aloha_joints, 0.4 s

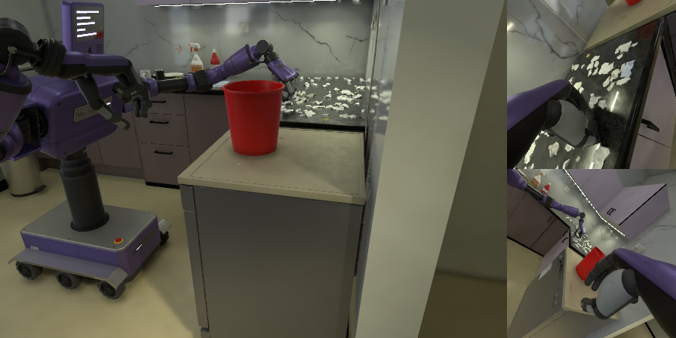R joints 95 59 -23 93 110 -91 -31, 758 -472 1077, 30 26 -92, 33 87 35, 36, tips 26 51 217, 41 113 219, 11 113 219, -17 70 115, -37 68 105. L joints 104 52 -51 60 81 -81 -34, 1002 676 863, 11 13 -98, -82 57 -2, 0, tips 29 -70 194, 33 -92 196, 11 -79 109, -17 -75 98, -39 -73 89. Torso joints 131. Camera 1383 -1312 1347, -26 87 -42, 96 27 -2
[1.812, 0.899, -0.897, 1.053, 1.411, -1.408, -0.589, 0.00, 0.029, -0.070, 0.194, 0.033, -0.092, 0.196, 0.011, -0.079, 0.109, -0.017, -0.075, 0.098, -0.039, -0.073, 0.089, 1.659, 1.025, -0.407, 1.618, 1.920, -1.588, -0.535, 0.22, 0.026, 0.051, 0.217, 0.041, 0.113, 0.219, 0.011, 0.113, 0.219, -0.017, 0.070, 0.115, -0.037, 0.068, 0.105, 0.131]

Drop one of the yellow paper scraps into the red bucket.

[1.825, 0.894, -0.895, 1.043, 1.408, -1.420, -0.594, 0.00, 0.031, -0.081, 0.190, 0.034, -0.082, 0.191, 0.011, -0.079, 0.109, -0.018, -0.075, 0.098, -0.038, -0.073, 0.089, 1.660, 1.026, -0.407, 1.618, 1.920, -1.588, -0.535, 0.22, 0.026, 0.051, 0.217, 0.041, 0.113, 0.219, 0.011, 0.114, 0.219, -0.018, 0.070, 0.115, -0.037, 0.068, 0.105, 0.131]
